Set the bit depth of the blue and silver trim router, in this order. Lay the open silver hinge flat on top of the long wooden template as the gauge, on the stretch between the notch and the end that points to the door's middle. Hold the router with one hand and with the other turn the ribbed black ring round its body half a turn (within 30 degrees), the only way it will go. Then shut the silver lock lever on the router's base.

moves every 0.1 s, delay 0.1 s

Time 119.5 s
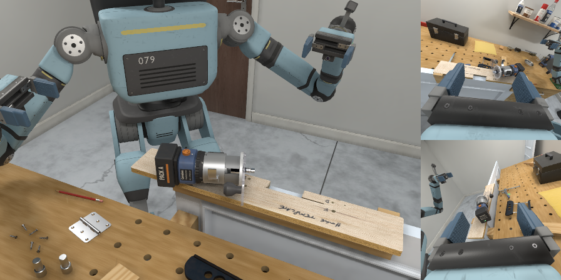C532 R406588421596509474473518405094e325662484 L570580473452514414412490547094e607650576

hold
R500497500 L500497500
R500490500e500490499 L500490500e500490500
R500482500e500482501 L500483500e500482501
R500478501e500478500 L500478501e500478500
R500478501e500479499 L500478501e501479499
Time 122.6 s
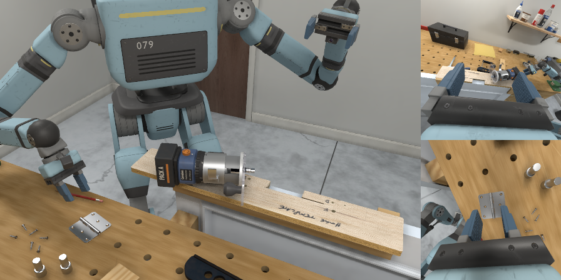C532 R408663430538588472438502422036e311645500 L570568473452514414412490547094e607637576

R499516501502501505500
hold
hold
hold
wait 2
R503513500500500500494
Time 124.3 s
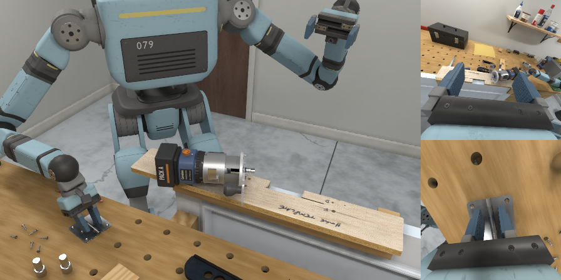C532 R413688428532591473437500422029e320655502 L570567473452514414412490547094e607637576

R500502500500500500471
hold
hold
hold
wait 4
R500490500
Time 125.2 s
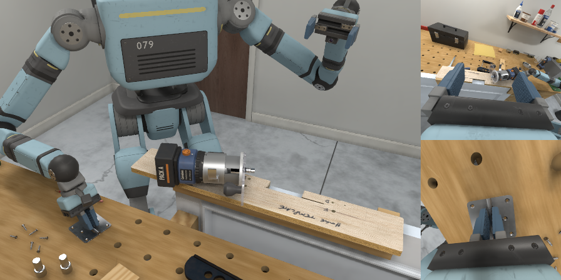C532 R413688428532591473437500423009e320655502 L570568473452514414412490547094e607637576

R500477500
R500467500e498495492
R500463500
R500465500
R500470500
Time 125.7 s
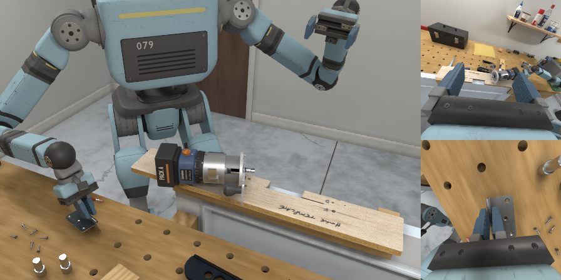C532 R413676428532591473437500423009e319653499 L570568473452514414412490547094e607637576

R500482500
R500494500
hold
hold
R502477500
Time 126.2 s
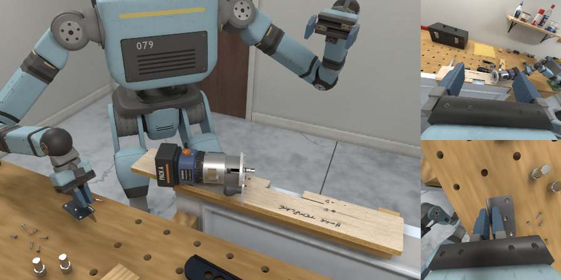C532 R413668428532591473437500423009e318650496 L570568473452514414412490547094e607637576

R504454500
R505445499
R507445499500499500500e512493471
R510446499e519494468
R515447499e522490462
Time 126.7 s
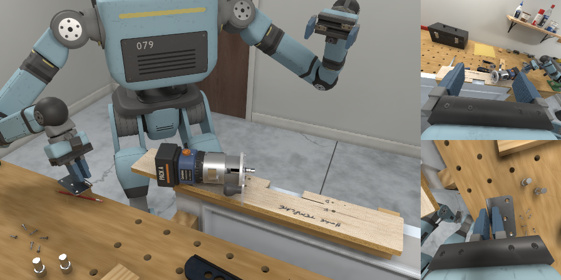C532 R416640428533591473437500422009e324646481 L570567473452514414412490547094e607637576

R521449498500499500500e518475455
R526451497e513462451
R532456496500499500500e516457451
R538460496500498499500e522457453
R543466496500498499500e528461458
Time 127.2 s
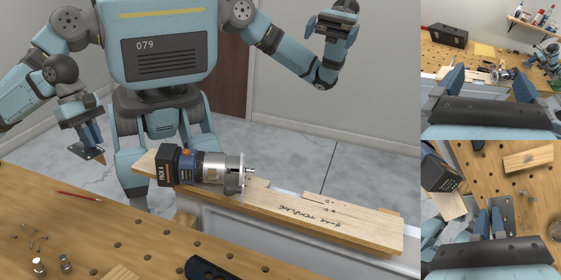C532 R430616426533591474439499421009e332632460 L570568473452514414412490547094e607637576

R548473495500498499500e535465462
R551480495500497500500e541473467
R553485495500497500500e549485473
R555490494500497499500
R556495494500497499500
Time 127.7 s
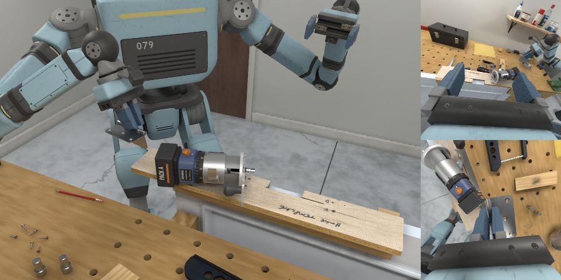C532 R460604423534591476443500418009e359615438 L570568473452514414412490547094e607637576

R555498495
R556500495500498499500
R556501494500497499500
R556501494499497500500
R556500495499497500500
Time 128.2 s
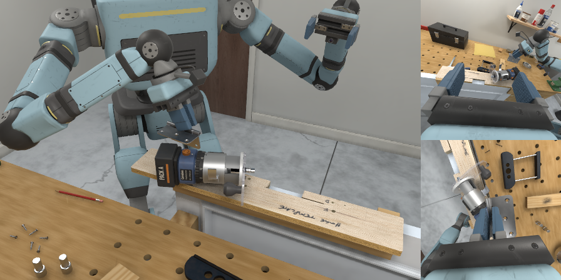C532 R487603421535591478446500416009e381612434 L570568473452514414412490547094e607637576

R556500495500497499500
R556501495500497499500e549493504
R556502494e549492507
R556503494500498499500e548490509
R555504495500497499500e547489511
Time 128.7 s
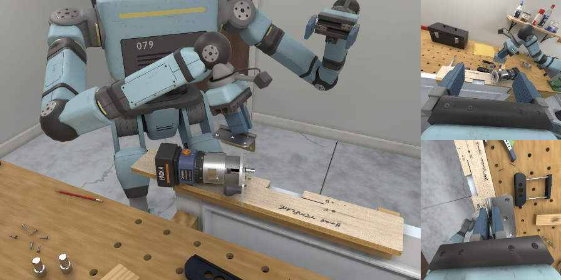C532 R518604418536591479451500413009e409606435 L570568473452514414412490547094e607637576

R555508495499497499500
R555510494499497499500
R553515495
R551520495500498500500
R548526495
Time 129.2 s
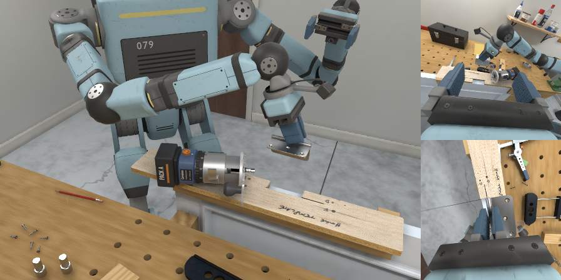C532 R547609415537591481455500411009e434599443 L570568473452514414412490547094e607637576

R543531496499498499500
R534534497
R525534497
R517532498
R511527499
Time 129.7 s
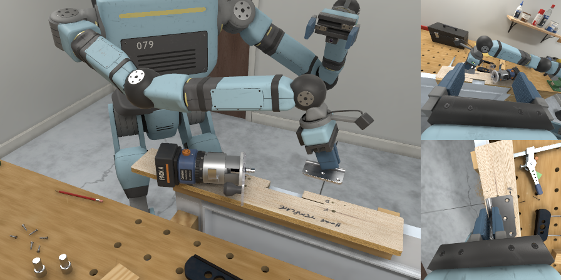C532 R566626413538591482457500410009e455595457 L570568473452514414412490547094e607637576

R505517500
hold
hold
R500500500
hold
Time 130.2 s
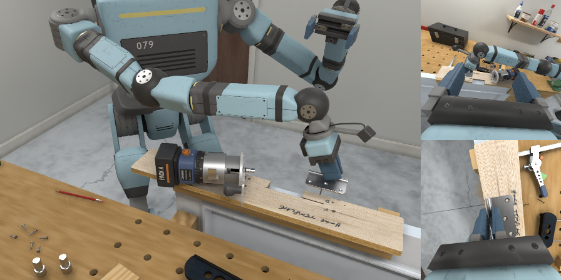C532 R568631413538591482457500410009e459596460 L570568473452514414412490547094e607637576

hold
R501514500
R501527500
R497523494
R494512487
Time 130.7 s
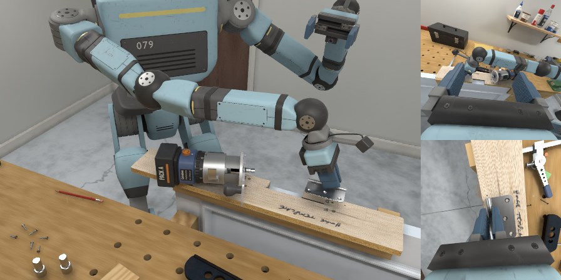C532 R569639412538591482457500410009e460599462 L570568473452514414412490547094e607637576

R492510484
R493515485
R495517489e502496500
R497515494e501490497
R497512497e501490497
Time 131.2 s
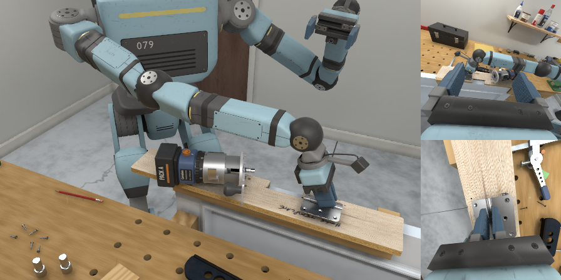C532 R566646405538591482457500410009e460598463 L570568473452514414412490547094e607637576

R498509499500500500518e501492499
R499505499e501495500
hold
hold
hold
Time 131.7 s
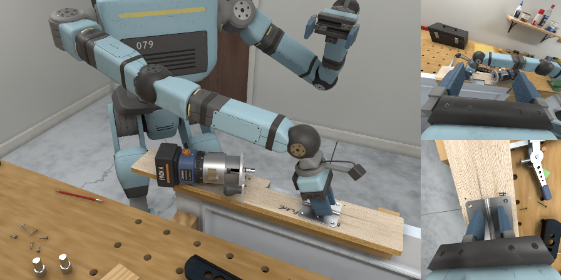C532 R565649404538591482457500410027e461595462 L570568473452514414412490547094e607637576

hold
R497483502500499499508 L487506495504495504500
R492464503499498497514 L474512490509489507500
R487452502499498496500 L467514488511487508500
R485448504499499496507 L467513489510487508500e496502476
R484448505499498496500 L470514490510487508500e492506468
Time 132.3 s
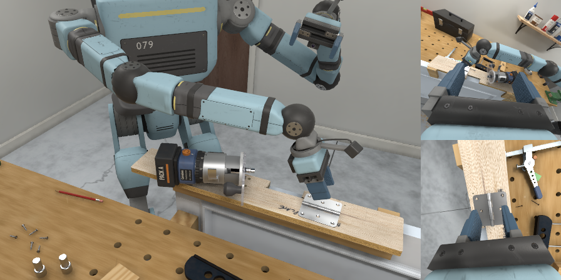C532 R560631406543588481459500409048e446586448 L557573468466522409408474528094e607636570

R481451506499498495507 L470515490511487508500
R473456508499497494500 L469515489511488508500
R465462510498497493506 L468514489510488508500
R458472512498497492500 L468514489510487508500
R454481514498496491507 L469514490510487508500
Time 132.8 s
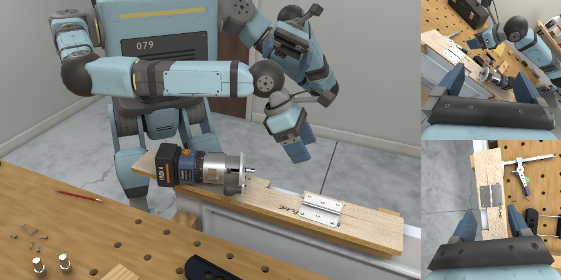C532 R544610411554582480464502407061e420577434 L540582462484536408410457499094e598640548

R452489514498496491500 L468514490510487508500
R451495514498496492507 L468514490511487509500
R450498515498496492500 L468514490511488509500e480492462
R449499515498497491507 L468515491510488508500e491480467
R450499515498497491500 L469515491510487508500e492477468
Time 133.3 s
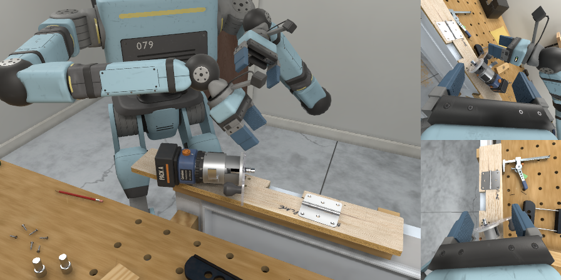C532 R520607419567572481470503405082e392579429 L524589457497551414420447471094e587640529

R450498515498496492506 L469515491511487508500e489477467
R450498515498496492500 L468514490511488508500e487476467
R450499515498496492506 L468515491511488508500e485477469
R450499515498496492500 L470515491511488508500e484479472
R450499515497496491500 L471516491510487509500e483481475
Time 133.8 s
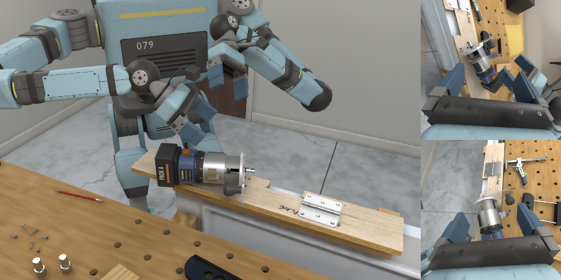C532 R492607427578560484477503403094e359585432 L507597452508567426440444443094e581627511

R450504515497496491500 L473518491510487509500e483482478
R452510514497496491500 L475520490510488508500e486484482
R457520512497496490500 L479522489511488508500e489486485
R463529511497496490500 L483524489511488509500e491487488
R473533507498497492500 L487526489510488509500e495489492
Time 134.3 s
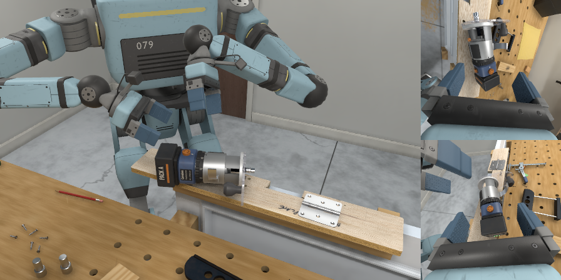C532 R467613435589544487484501401094e328591446 L493608446512582444465450420094e573617500

R482534504498497493500 L490529489510488508500e498490495
R490532503498498495500 L496529489509489507500e502489497
R494527501499499496500 L499526490508490507500e501496499
R497516501500499498500 L500515494e501502501
hold
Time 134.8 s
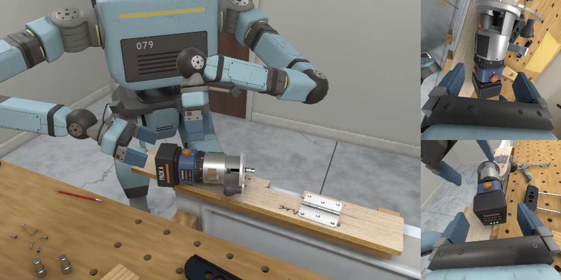C532 R459630437593534489488500401094e318598455 L490623440510591461490462408094e572613497

L500499501500500500500
hold
R502501499 L500503499
R513506498 L501515494
R525511498 L501528490
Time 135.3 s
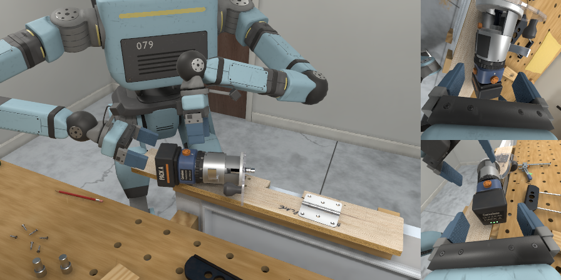C532 R460630436593534489489500401094e318598455 L490624440510591461490462408094e572613497

R530513498 L502533488
R528511497 L502531488
R522508498e521515491 L502524490
R516506499 L501518493
R509503499 L501510496
